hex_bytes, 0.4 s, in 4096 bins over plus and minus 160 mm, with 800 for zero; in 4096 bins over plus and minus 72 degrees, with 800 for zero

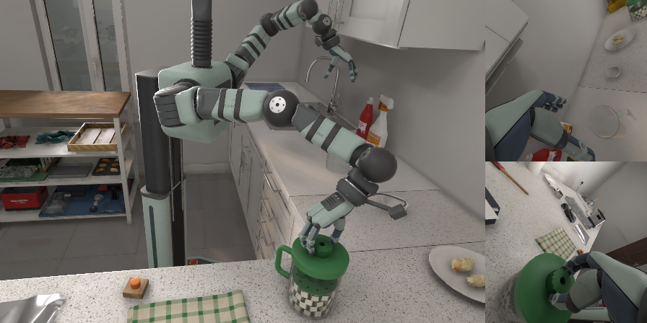R 189 442 502, 0 100 0, -96 0 -28, 35, tips 11 14 104, 21 62 105, 5 61 105, -8 36 47. L 377 228 1183, 0 100 0, -95 0 31, 81, tips 13 10 103, 18 -89 104, 3 -89 105, -11 -90 102. Base. Camera 604, 3 45 89, 100 -6 0

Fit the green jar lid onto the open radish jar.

81380C7E58008036DC8098067D38038028318007FF82B8028008008008048027FE800800800000800800800800800800800800800800800800800800800
